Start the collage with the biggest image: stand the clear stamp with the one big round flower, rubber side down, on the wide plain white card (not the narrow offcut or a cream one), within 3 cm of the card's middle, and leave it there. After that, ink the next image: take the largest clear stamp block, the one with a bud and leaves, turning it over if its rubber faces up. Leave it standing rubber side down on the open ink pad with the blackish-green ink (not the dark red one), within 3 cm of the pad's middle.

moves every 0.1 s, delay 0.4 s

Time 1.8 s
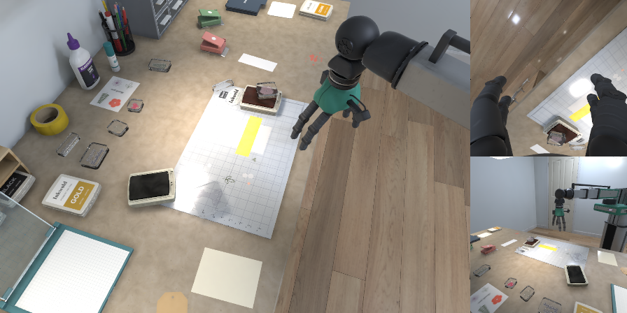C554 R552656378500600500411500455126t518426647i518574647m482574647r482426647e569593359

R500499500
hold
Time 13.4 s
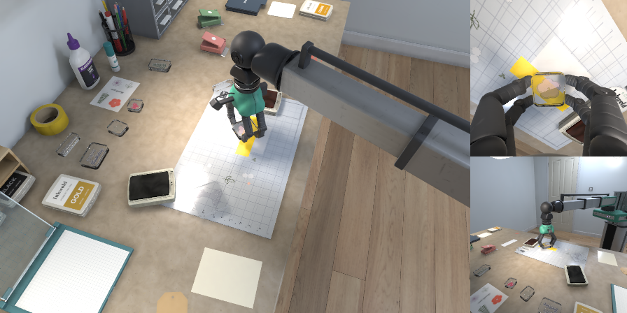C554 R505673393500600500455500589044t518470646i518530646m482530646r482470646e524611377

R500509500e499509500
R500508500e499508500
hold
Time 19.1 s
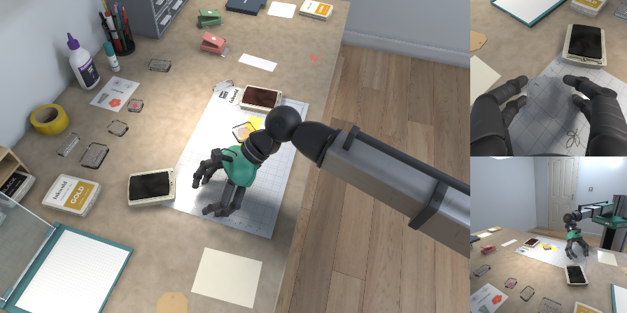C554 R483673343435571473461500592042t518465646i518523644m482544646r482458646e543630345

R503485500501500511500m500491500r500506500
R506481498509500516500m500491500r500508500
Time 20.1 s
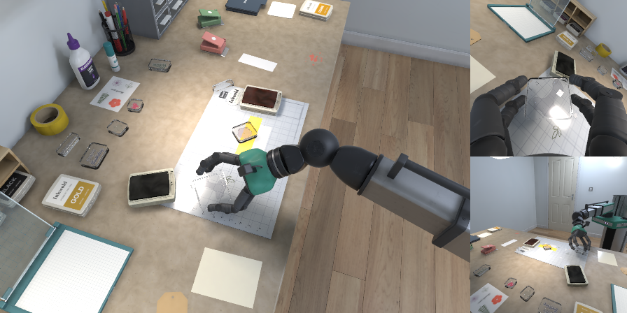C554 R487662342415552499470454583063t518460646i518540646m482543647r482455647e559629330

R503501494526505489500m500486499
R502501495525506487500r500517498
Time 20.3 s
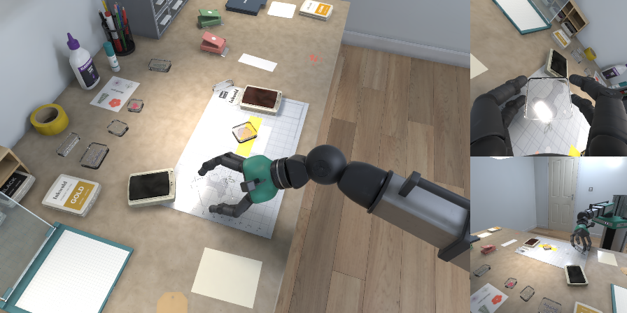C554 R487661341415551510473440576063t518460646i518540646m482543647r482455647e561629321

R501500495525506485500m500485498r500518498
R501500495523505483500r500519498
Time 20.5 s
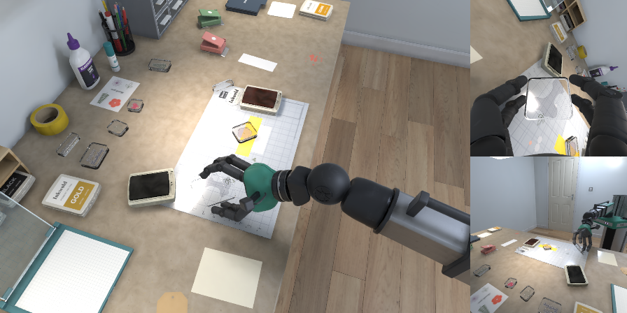C554 R489660340418551528473424558063t518460646i518540646m482543647r482455647e561629312

R501500496522505481500m500484499r500520498
R500500496520506479500
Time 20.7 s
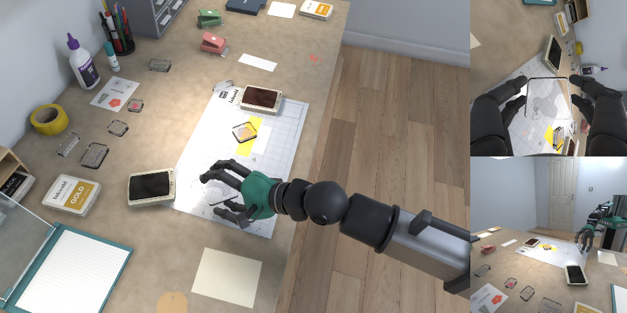C554 R490661339424551541467416544063t518460646i518540646m482543647r482455647e559629304

R499500496518506477500m500483498r500521497
R499500497516506476500m500482498r500521497
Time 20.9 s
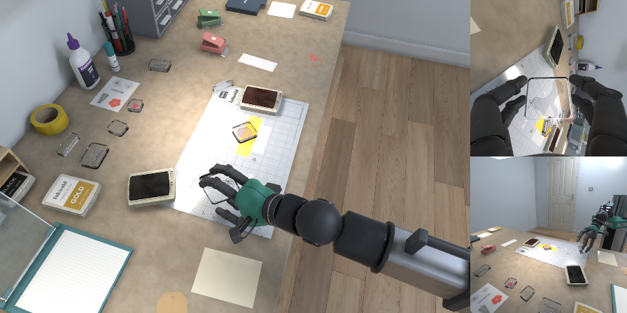C554 R490661338432551553459414529063t518460646i518540646m482543647r482456647e556629297

R498500497514505475500m500481498r500522497
R497503497510505473500m500480498r500522497
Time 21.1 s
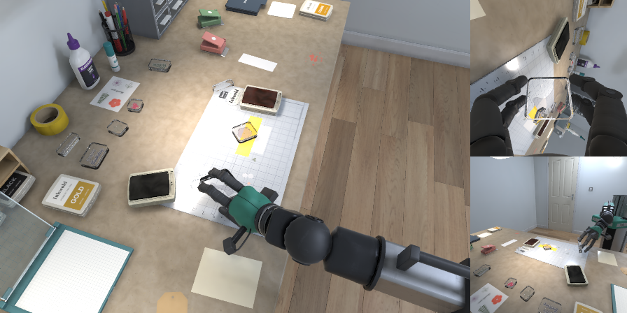C554 R490661337442551564447417517063t518460646i518540646m482543647r482456647e551629291

R496506498506505472500m500480497r500523496
R496510500501504472500m500479497
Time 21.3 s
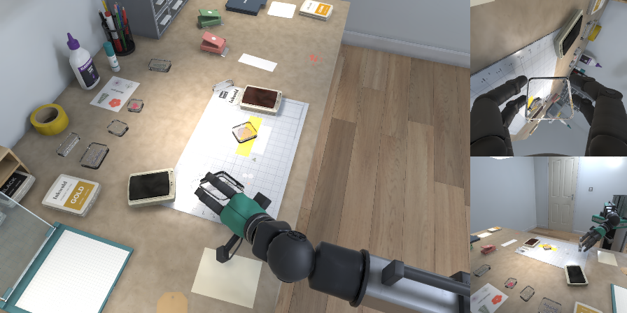C554 R490661337454551573433426510063t518460646i518540646m482544647r482457647e544629285

R497511502498504474500m500478497r500524496
R498507501498503484500r500524496
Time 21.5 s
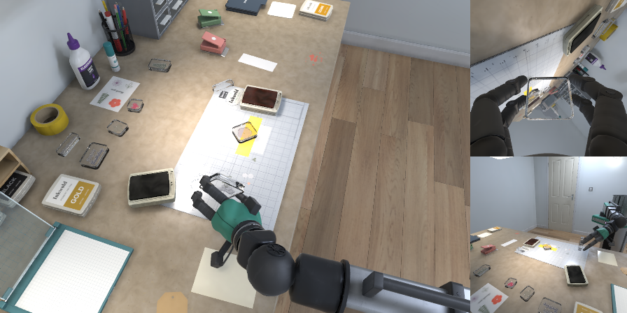C554 R490661336467551580420440506064t518460646i518540646m482544647r482457647e537629281

R499503499499501495500m500477496r500525496
Rm500476496
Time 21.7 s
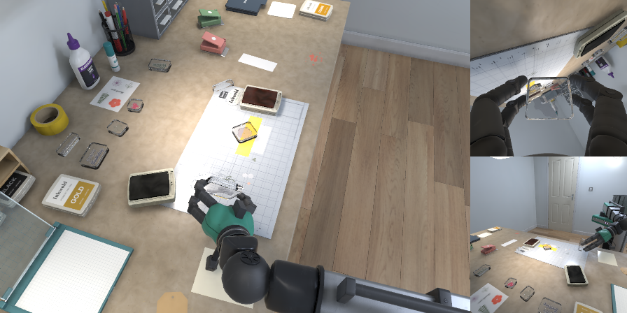C554 R490663336482554582409459507064t518460646i518540646m482544647r482457647e528629279

R500501500500500500500r500526495
Rm500475496
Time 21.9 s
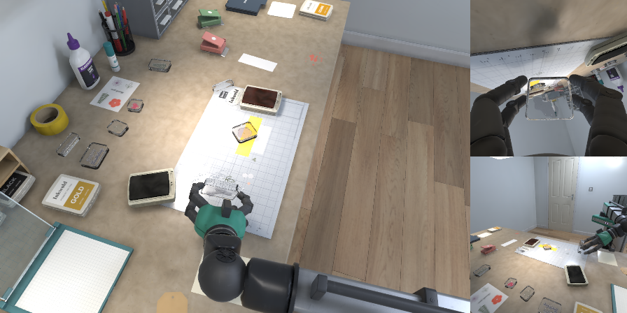C554 R490665336494557582404476510064t518460646i518540646m482544647r482457647e519629280

Rm500474495r500527495
R500501500500500499500
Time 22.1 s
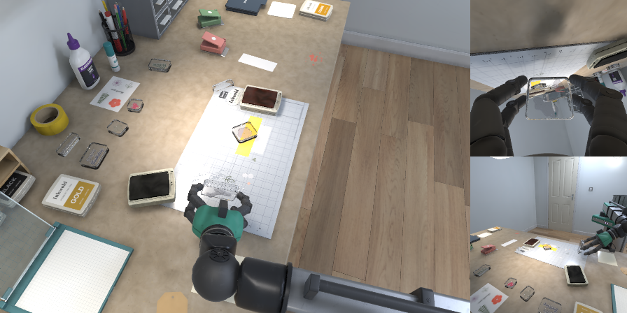C554 R490665336496558581403478511064t518460646i518540646m482544647r482457647e517629280

R499505501497500496500m500473495r500528495
R499509502495501492500m500472495
R499512503493501490500r500529495
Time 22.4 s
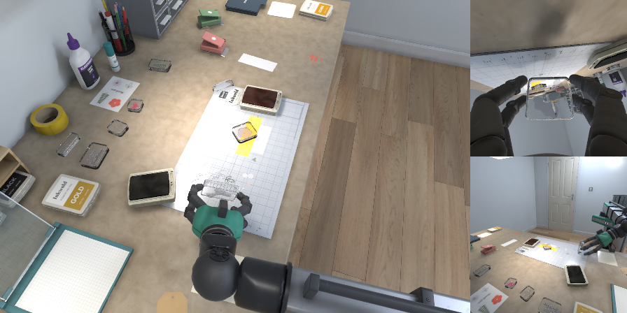C554 R490665336496558581403478511064t518460646i518540646m482544647r482457646e517629280

R499513503492500490500m500471494
R499511503492500491500r500530494
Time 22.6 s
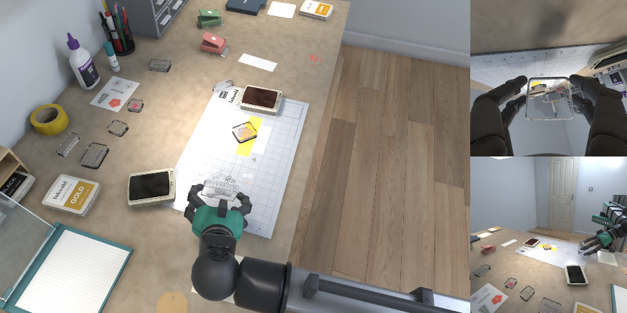C554 R490666336497559581403480511064t518460646i518540646m482544647r482457646e516629280

R499508502493500494500m500470494
R499504501496500497500m500469494r500531494
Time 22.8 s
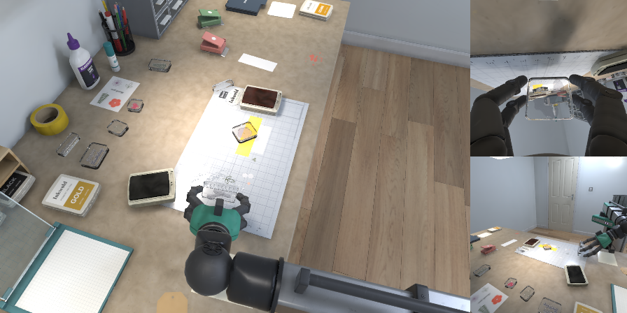C554 R490668337502563578402487512064t518460646i518540646m482544647r482457647e514629282

hold
Rm500468494r500532494
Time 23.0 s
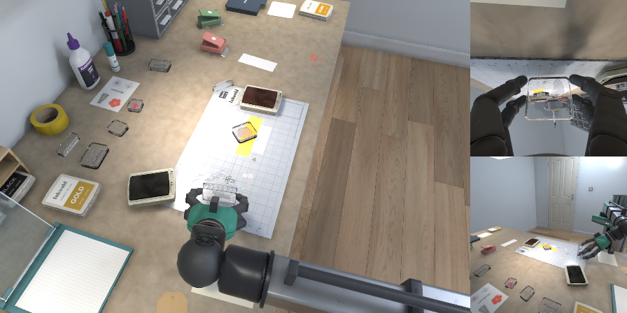C554 R490671337506567574401495513064t518460646i518540646m482544647r482457647e511630285

Rm500468493
Rt500493501i500507501m500474496r500526496
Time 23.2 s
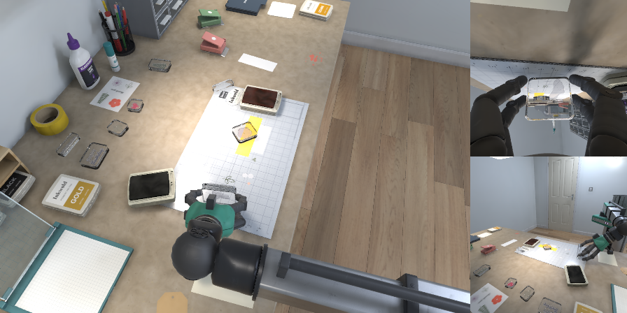C554 R489672338509570571401500513064t518460646i518540646m482544646r482457646e508629287

Rt500485500i500516500m500483499r500517499
R500501499500500500500t500486500i500515500m500486500r500514500
Rm500488501r500511501
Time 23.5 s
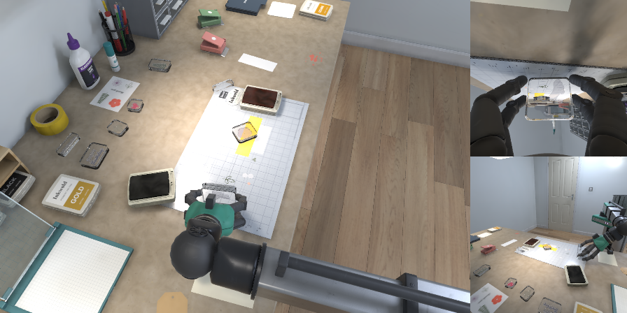C554 R489672338509570571401500513064t518460646i518540646m482544646r482457646e508629288

Rm500490501r500509501
Rm500492501r500506501
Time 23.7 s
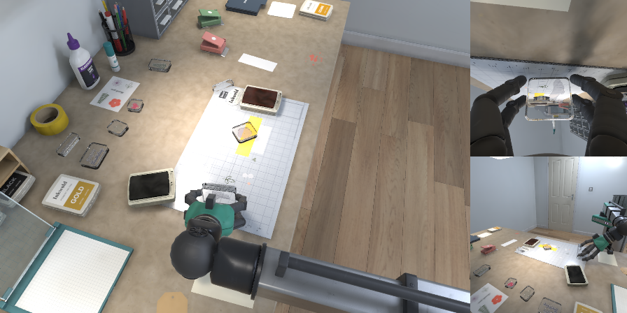C554 R489672338509570571401500513071t518456647i518543647m482544646r482457646e508629288

Rt500499500m500494500r500504500
Rm500496500r500502500
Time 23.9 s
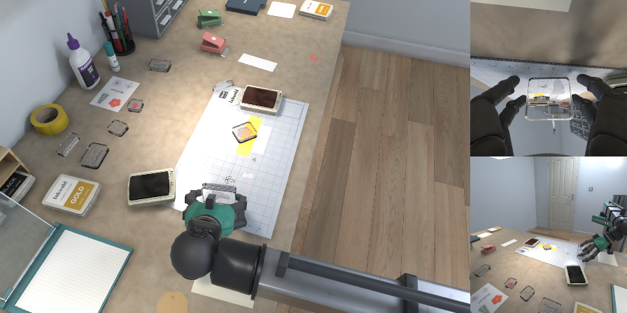C554 R489672338509570571401500513091t518446647i518554647m482544647r482457647e508629288

Rm500498500r500499500
R500501500m500500501r500497500
R500499500m500502500r500496500
R500493500m500504500r500494499e500492500
R500483500m500507499r500492499e500484500
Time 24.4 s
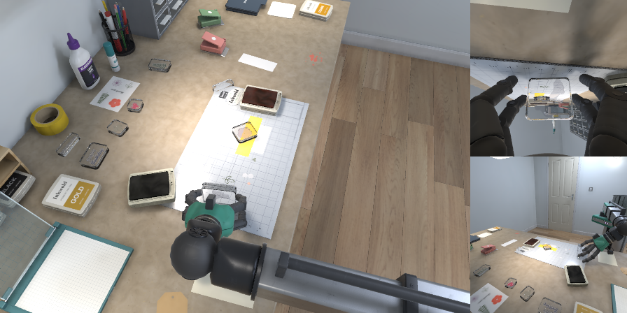C554 R489673337510570571401500513095t518444647i518556646m482545648r482455648e508629287

R500476500m500508499r500492499e500478499
R500474500m500507499e500478498
R500474500e500479498
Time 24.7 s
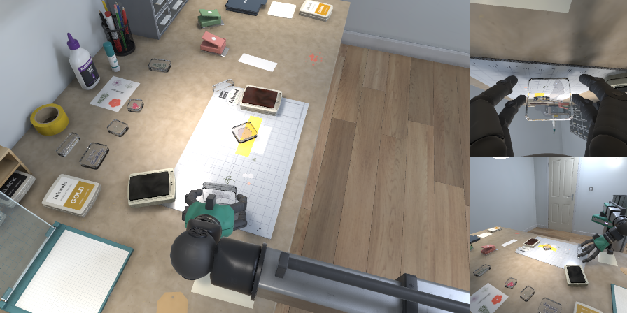C554 R489673337510570571401500513095t518444647i518556646m482546648r482453648e508629287

R500478500e500479500
R500485500e500482502
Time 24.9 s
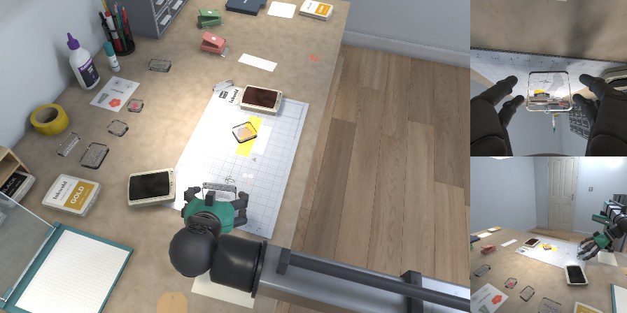C554 R489668338509570571401500513095t518444647i518556646m482550648r482448647e508626288

Re500492501
hold
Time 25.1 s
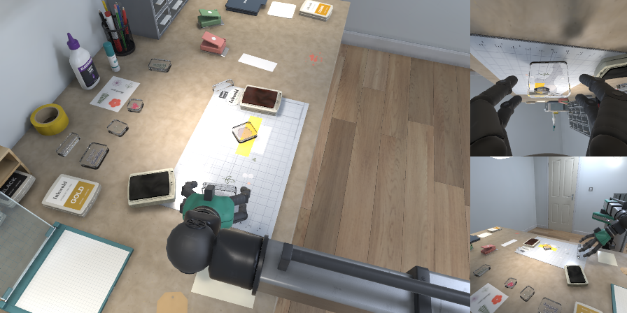C554 R489664338510570571401500513095t518444647i518556646m482554647r482445647e508621287

hold
R500500500
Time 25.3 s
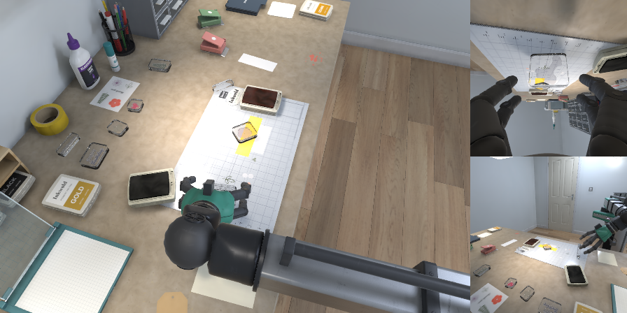C554 R489658337509570571401500513095t518444647i518556646m482555647r482444647e508616287

hold
R500502501498500500500
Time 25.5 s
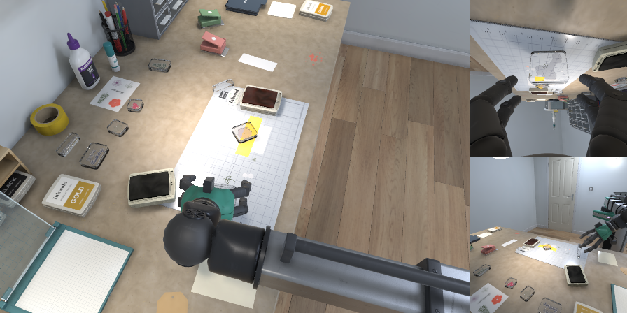C554 R489657337509570571401500513095t518444647i518556646m482556647r482444647e508614288

R500511503492500501500
R501520505485500502500
R502526508478500503500
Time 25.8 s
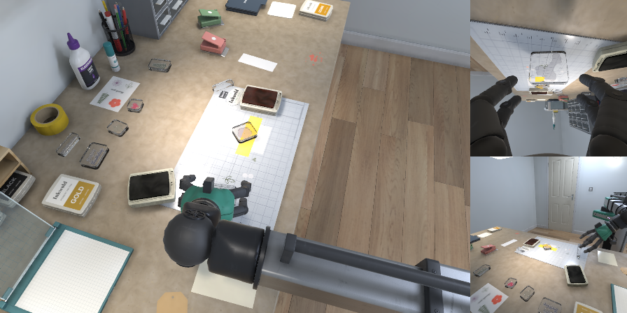C554 R489657338509570571401500513095t518444647i518556646m482556647r482444647e508614288

R501528510474500504500
R501525511472500504500
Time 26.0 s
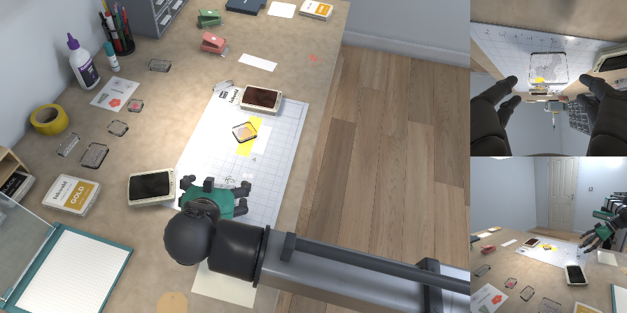C554 R489658338509572569401500513095t518444647i518556646m482556647r482444647e508614288

R502520510471500504500
R502514510471500504500
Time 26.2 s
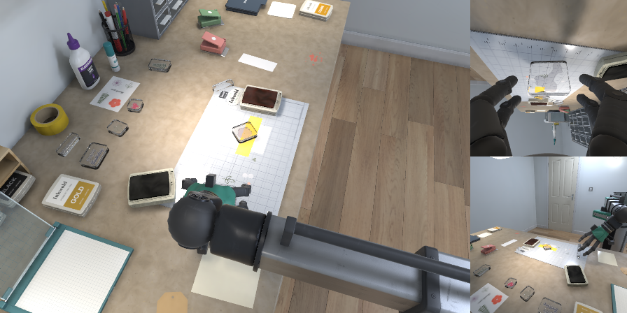C554 R490664339508581558401501513095t518444647i518556646m482556647r482444647e508614293

R501508509472500504500
R501501508472500504500
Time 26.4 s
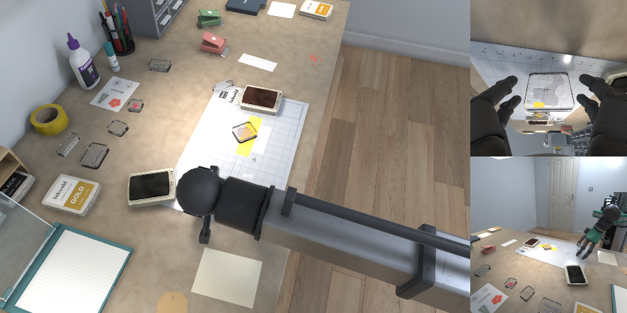C554 R490669340506589545401500513095t518444647i518556646m482556647r482444647e509614304

R501494508471500504500
R501488508471500504500
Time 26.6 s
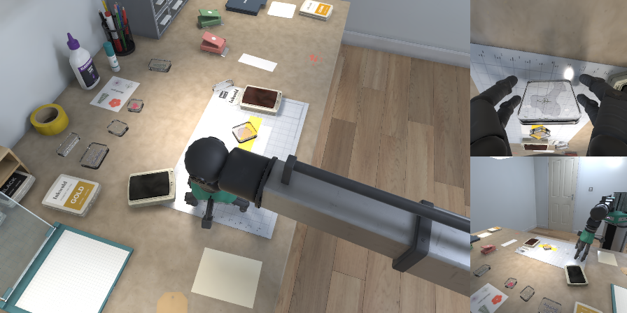C554 R490674342503598519401500513095t518444647i518556646m482556647r482444647e511614316

R501483507472500504500
R501477506472500504500
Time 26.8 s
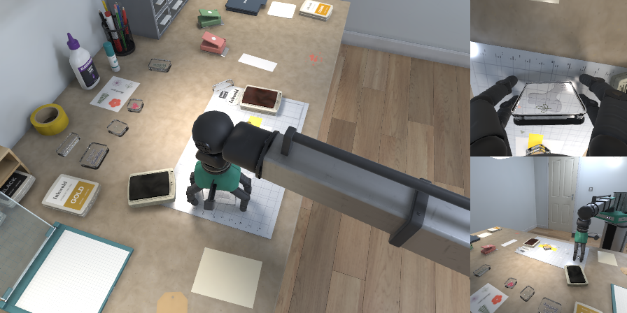C554 R490675343500600498401500513095t518444647i518556646m482556647r482444647e512614330

R500474505474500503500
R500477504480500502500
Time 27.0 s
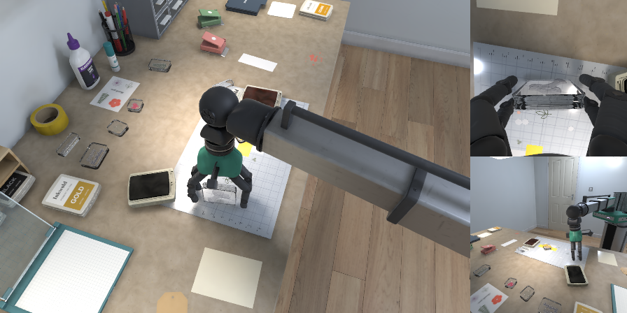C554 R490673345497597476401500513095t518444647i518556646m482556647r482444647e513614343

R500483502487500502500
R500491501493501501500
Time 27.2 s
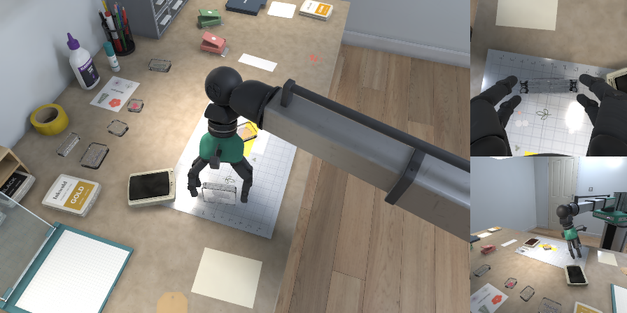C554 R491669345494590456401500513095t518444647i518556646m482556647r482444647e514614355

hold
R500500500500500500500
